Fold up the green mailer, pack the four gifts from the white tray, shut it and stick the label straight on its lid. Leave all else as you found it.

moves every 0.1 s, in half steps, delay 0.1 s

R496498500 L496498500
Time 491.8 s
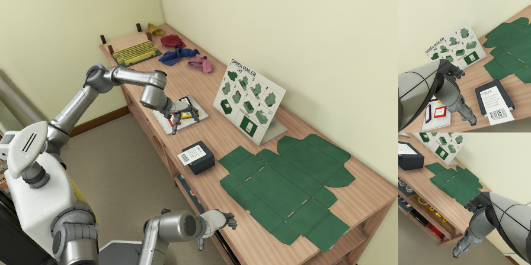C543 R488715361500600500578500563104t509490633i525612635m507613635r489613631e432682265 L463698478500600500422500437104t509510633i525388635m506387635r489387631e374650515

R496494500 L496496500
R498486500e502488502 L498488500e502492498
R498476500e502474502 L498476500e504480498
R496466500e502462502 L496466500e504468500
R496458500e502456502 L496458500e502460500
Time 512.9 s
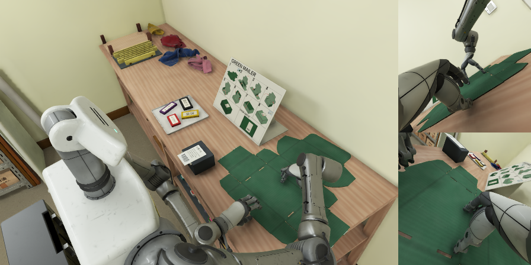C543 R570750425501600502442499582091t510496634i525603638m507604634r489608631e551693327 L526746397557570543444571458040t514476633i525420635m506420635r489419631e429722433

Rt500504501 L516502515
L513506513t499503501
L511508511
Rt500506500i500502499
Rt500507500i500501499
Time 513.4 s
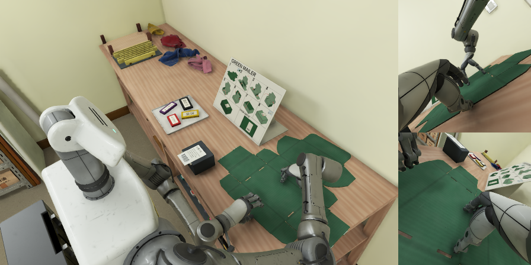C543 R570750425501600502442499581091t510496634i524603637m507604634r489608631e551693328 L527745397556571542443570457045t513481634i525420635m506420635r489419631e430721433

Rt500508501 Lt500499500
Rt500506501i500502499
Rt500504501i501503499 Lt500498500
Rt500503500i501504498m500503501 L513510513
Rt500502500 L516510512
Ri500505498 L516508515t501496500
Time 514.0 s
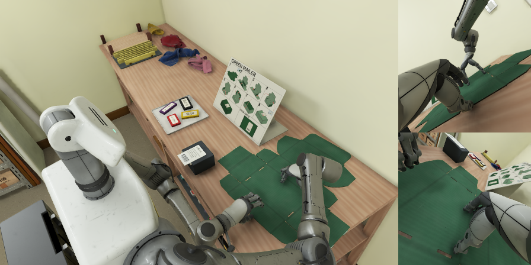C543 R570750425501600502442499581092t510495633i524603637m507604634r489608631e551693328 L527745398556571542443570457046t513482634i525420635m506420635r489419631e430721433

Rt500501500 L516504515
L516490515t501493500
L518474516t501491500
L519460517t502486500e516486515
Rt500500501 L523452520t503481499e521484519
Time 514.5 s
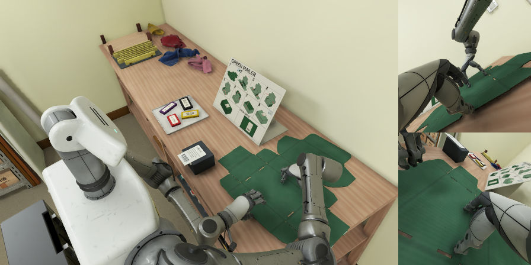C543 R570750425501600502442499582092t510496633i524604637m507604634r489608631e551693328 L529740399555572542443570457056t511492635i525420635m506420635r489419631e432720435

L529452525t504477499e523482520
Ri501504498 L533456530t505473498e521482519
Ri501504498m500503502 L526472525t505470497e517486513
Rt500502500i501503499 L515492517t506467496
Rt500505501i501502499m500502502 L496502499t505470495
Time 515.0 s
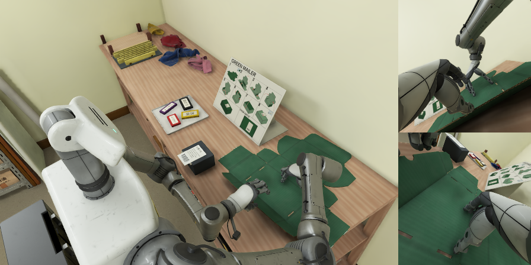C543 R570750425501600502442499581092t510495634i524603637m506604634r489608631e551693328 L533730402555572542442569457040t514476634i525420635m506420635r489419631e436717438

Rt500506501i501502499 L476504482t502487497
Rt500505501i501503499 L456524466t498510502e476518479
Rt500504501 L454552465t497517503e471520475
L470556480t497515503e477516480
L489546494e487510487
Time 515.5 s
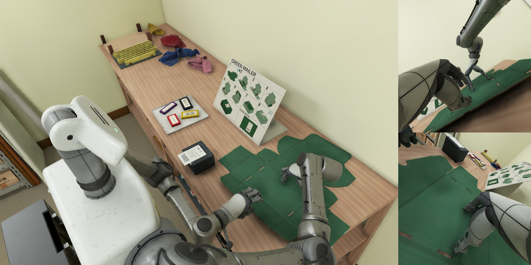C543 R570750425501600502442499582092t510495634i524603637m507604634r489608631e551693328 L524738396557570543444571458040t514476634i525420635m506420635r489419631e430721434

Rt500505501i501502499 L500538500e493506492
Rt500507501i500501499 L500536500e495506494
Rt500508501m500501502 L500522500e498504496
Rt500508501
Rt500508501
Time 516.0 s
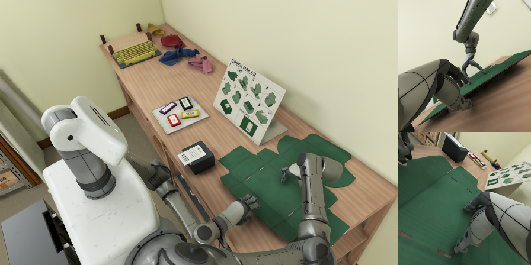C543 R570750425501600502442499582092t510495634i524603637m507604634r489608631e551693328 L524745395556570543444571458042t514478634i525420635m506420635r489419631e429722432

Rt500507501i501501499m500502502
Rt500505501i501502499 L503502502
Rt500504501i501503499 L511502511
L521500519
Rt500503500 L525496524
Rt500504501 L523492523m500501500r500501500
Rt500506501i500502499 L519482517
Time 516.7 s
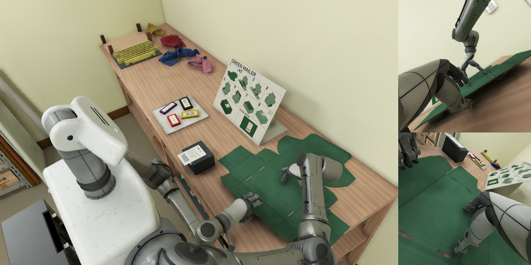C543 R570750425501600502442499582092t510495634i524603637m507604634r489608631e551693327 L528744399556570543444571458042t514478634i525420635m506420635r489419631e431720434

Rt500505501i500503499 L516472515t500499500i500501500e515486517
Rt500504500 L519464517
Rt500505501i501502499 L524460518t500498500i500502500m500501500r500501500
Rt500505501i501503499 L529462522t501494499r500504500
R499538492493500500500t500504501 L532466527t501485498i500505499m500502500r500505500
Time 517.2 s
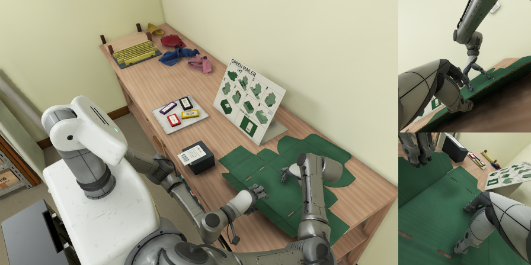C543 R570750425501600502442499582092t510495634i524603637m507604634r489608631e551693328 L533736403556571543443571458046t513483635i525421635m506421635r489420631e435717438

Rt500503500i501504498m500503501 L538474532t503473495i499510498m500505499e523480520
L543482533t503471493i499511497m500506498e525478519
L544492534t502473492i499509497
Rt500502501 L544502534t499507502i501494502m500499501r500499500
L544514534t497516504
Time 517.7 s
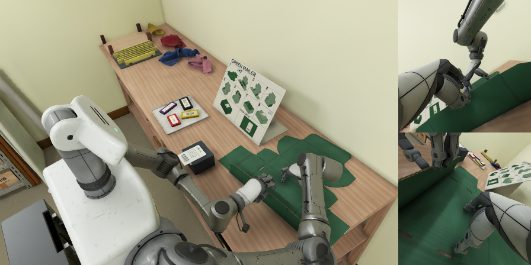C543 R570750425501600502442499582092t510495634i524604637m507604634r489608631e551693328 L543731411556571543444571458012t518458630i524434632m506427633r489425631e440713441

Rt500501501 L543520533t496520505i501493503m500498502
L538530532t497514503e516488505
Rt500503500i500502499 L534534528t498509501e515490504
Rt500507501i500500499m499501502 L521524519
Rt500508501i500499499 L510514510t499505500i500499500m500499500
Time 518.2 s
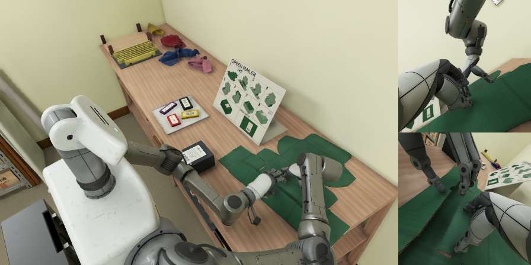C543 R570750425501600502442499582092t510496634i524603637m507604634r489608631e551692328 L552735417556571543444571458036t514477635i525425636m506425635r489424631e444710442

Rt500507501i501500499m500501502 L494494498t499508501i500495500m500496500r500496500
Rt500506501i501501499 L475474483t498509501m500495500r500495500
Rt500505501i501502499 L457466467501500498500t499509500i500496500e484510501
Rt500504501i501503499m500502502 L446470459e482512497
L443486456t500501499e479516489
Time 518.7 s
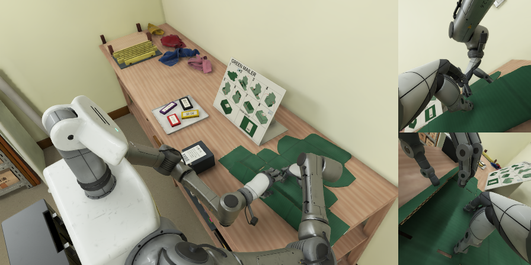C543 R570750425501600502442499582092t510495634i524603637m507604634r489608631e551693327 L546730413556571542443571458049t513486635i525420636m506420635r489419631e441712442

Rt500503500 L448498460t500498500e477518485
Rt500505501i500502499 L463502472t501494500
Rt500506501i500501499 L479502484t501493500
Rt500505501i500502499
Rt500504501i501503499
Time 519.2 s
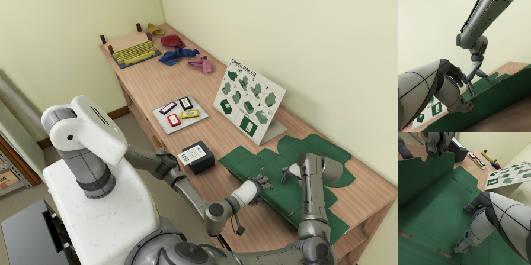C543 R570750425501600502442499582092t510496634i524603637m507604634r489608631e551693327 L536729405557570543444571458045t513481634i525420636m506420635r489419631e437715440

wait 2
Rt500505501i500502499
Rt500507501i500501499m500501502
Rt500508501i500500499 L500502500
Rt500508501
Rt500508501
Rt500507501i501501499
Rt500506501i501501499
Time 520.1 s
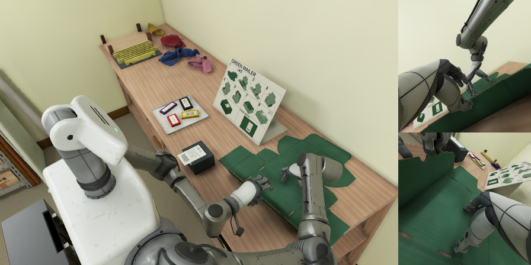C543 R570750425501600502442499582092t510496634i524603637m507604634r489608631e551693327 L536729405557571543444571458043t514479634i525420636m506420635r489419631e437715440

Rt500505501i501502499m500502502 L499500504499502502500t500501500i500499500m500499500r500499500
Rt500504501i500503499 L487496513496510509500
L473490525491520518500i500498500
Rt500503500 L464488533489524521500t500501500i500498500m500498500r500498500e457464576
Rt500505501i501502499 L464488533487524523500m500499500r500499500e457456576
Rt500507501i501501499m500501502 L466488532487526523500t500502500i500498500m500498500r500498500e457450573
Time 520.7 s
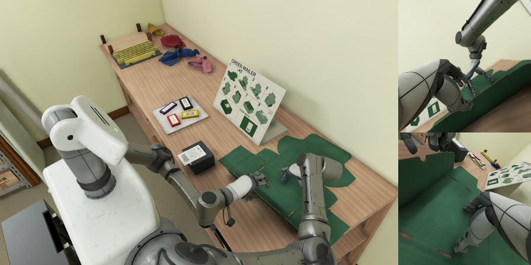C543 R570750425501600502442499582092t510495634i524603637m507604634r489608631e551693327 L530728409552580530430560462046t513480634i525418636m506418636r489417631e429708453

Rt500506501i500502499 L467488530487526523500t500501500i500499500e455446572
Rt500504501i500502499m499502502 L467490533490526523500t500503500i500498500m500497500r500497500e458438571
Ri500503499 L469492534493526520500t500501500i500499500m500499500r500499500e458430568
L470496535497530518500t500503500i500497500m500498500r500498500
Ri501502499 L473500535498532516500t500501500i500499500
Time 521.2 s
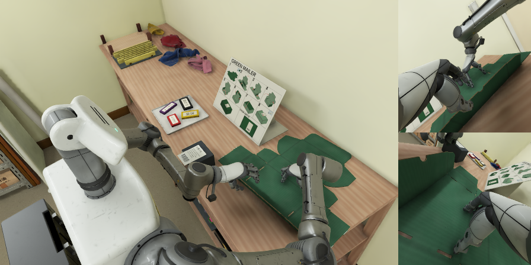C543 R570750425501600502442499582092t510495634i524603637m507604634r489608631e551693327 L520725417541591512412542477051t513483634i525416636m506415636r489415631e417692472

Rt500507501i501501499m500501502 L475502536499532517500t500503500i500497500m500498500r500497500
Rt500508501 L475502539499532517500t500501500i500499500m500499500r500499500
Rt500508501 L475504539499532514500t500503500i500498500m500498500r500498500
Rt500508501 L475504539499532514500t500501500
Rt500507501 L476504537499532517500t500502500i500498500m500497500r500497500
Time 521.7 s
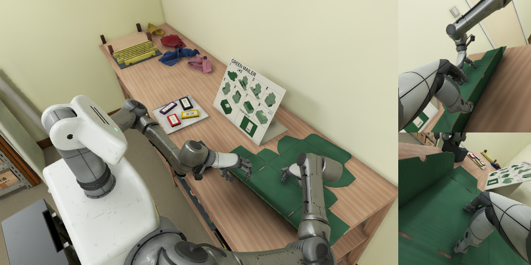C543 R570750425501600502443499582092t510495634i524603637m507604634r489608631e551693327 L513726426530595502405530504056t513485634i525413636m506413636r489413631e407671483

Rt500506501i500502499m500502502 L478502536499532517500m500499500r500499500
Rt500505501i500503499 L479502534499530514500t500503500i500498500m500498500r500498500
Rt500504500 L480502533500528513500i500498500
Rt500503500i501504498m500503501 L487502523500518510500
Rt500502500 L496500512500508507500
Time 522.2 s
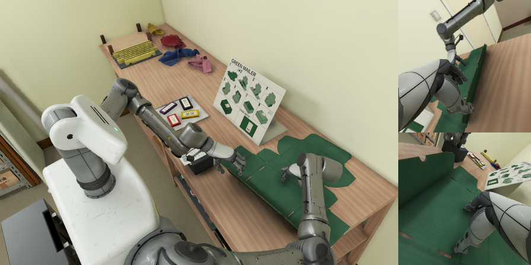C543 R570750425501600502442499582092t510495634i524603637m507604634r489608631e551693327 L506726434517598496406517530061t512488634i525411636m506411636r489410631e405651489

hold
L503500502500502500500
Rt500501501 L502502501
hold
hold
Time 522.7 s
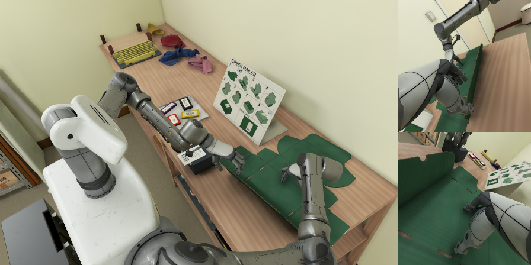C543 R570750425501600502443499582092t510495634i524603637m507604634r489608631e551693327 L505726435516599495407516532062t512488634i525410636m506410636r489410631e405649489

Ri501505498
Rt500504501i500503499 L504502498
Rt500505501i500502499m499502502
Rt500506501i500501499
Rt500507501
Rt500508501i501501499m500501502
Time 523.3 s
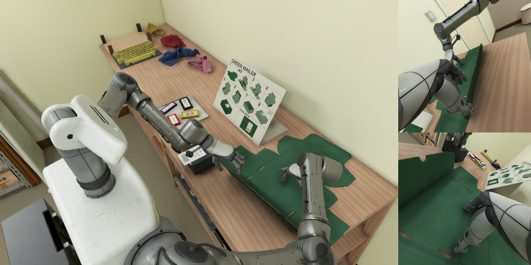C543 R570750425501600502442499582092t510495634i524603637m507604634r489608631e551693327 L505727435515599495407516532062t512488634i525410636m506410636r489410631e405649489

Rt500508501i501501499
Rt500507501i501501499
Le486528495
Rt500506501i500502499m500502502 Le473554489
Rt500505501i500503499 Le467568484
Rt500504501 L503500500e469570481
Le474576475
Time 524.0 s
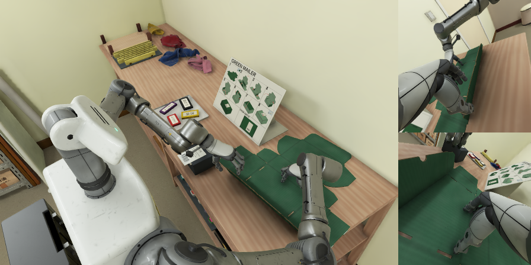C543 R570750425501600502442499582092t510495634i524603637m507604634r489608631e551693327 L505727435515599495407516532062t512488634i525410636m506410636r489410631e399661486

Le472580471
Rt500505501 Le475588463
Rt500506501i501502499 Le478594456
Rt500507501 Le482598448
Rt500507501i501501499 Le487602437
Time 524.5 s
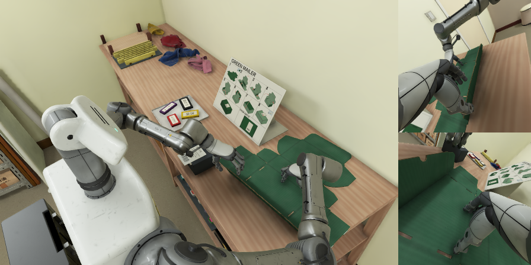C543 R570750425501600502442499582092t510495634i524603637m507604634r489608631e551693327 L505726435515599494407516532062t512488634i525410636m506410636r489410631e393684476

Rt500507501i500501499 Le496604426
Rt500506501i500502499 Le504598422
Rt500506501 Le507564448
Rt500505501
Rt500505501
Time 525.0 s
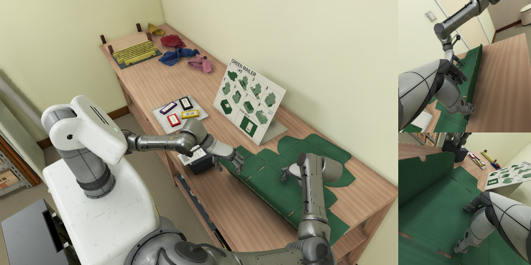C543 R570750425501600502442499582092t510495634i524603637m507604634r489608631e551693327 L505727435515599494407516532062t512489634i525410636m506410636r489410631e392703462

Rt500504501i501503499
hold
Rt500505501 L502512504500502493500m500499500r500499500
Rt500506501i500502499 L504536511500504480500
Rt500507501i500501499 L508556519499506469500t500501500i500499500
